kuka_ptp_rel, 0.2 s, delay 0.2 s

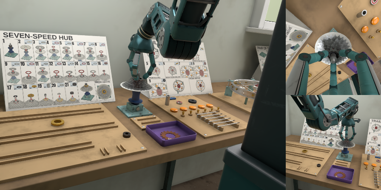R joints 24 29 81 23 -77 145, 563 -165 145, 0 0 -100, -98 -22 0, 35, tips 0 -24 151, 23 13 152, -23 14 152. Torso joints 776. Base. Camera -198 317 367, 79 -53 -32, -52 -84 11

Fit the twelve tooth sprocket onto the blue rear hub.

PTP_REL {A1 0.02, A2 -0.05, A3 0.13, A4 0.01, A5 -0.06, A6 0.01}
GRIP(44.4)
SET_thumb({thumb_x 0.0, thumb_y -8.2, thumb_z 1.7})
SET_index({index_x 9.0, index_y 5.0, index_z 2.0})
SET_middle({middle_x -9.0, middle_y 5.0, middle_z 1.9})
